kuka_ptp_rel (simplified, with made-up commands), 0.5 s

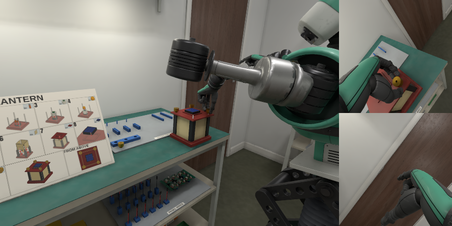R joints 67 96 -48 121 -135 34 -125, 564 -382 331, 65 0 -76, 76 -1 65, 72, tips 16 -12 123, 15 106 123, 6 44 74, -10 40 66, -21 39 59. L joints 114 46 -104 123 65 -62 64, 473 53 158, -1 -1 -100, -93 36 1, 29, tips 14 -25 124, 23 -69 125, 7 -69 126, -10 -41 63, -22 -40 56. Torso joints 226. Base. Camera -97 763 416, 74 -60 -30, -62 -78 4

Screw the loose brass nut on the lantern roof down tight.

R: PTP_REL {A1 0.38, A2 0.11, A3 0.63, A4 0.21, A5 0.94, A6 0.53, A7 -0.65}
R: GRIP(71.7)
L: PTP_REL {A1 -0.15, A2 -17.91, A3 2.03, A4 -9.42, A5 5.56, A6 -33.04, A7 49.51}
L: GRIP(18.1)
L: SET_thumb({thumb_x 0.0, thumb_y -4.2, thumb_z 0.0})
L: SET_index({index_x 0.0, index_y 5.9, index_z 0.0})
L: SET_middle({middle_x 0.0, middle_y 7.6, middle_z 0.0})
L: SET_ring({ring_x 0.1, ring_y 1.1, ring_z 2.6})
L: SET_little({little_x 0.7, little_y 0.7, little_z 3.1})
SET_torso({t1 -3.5})
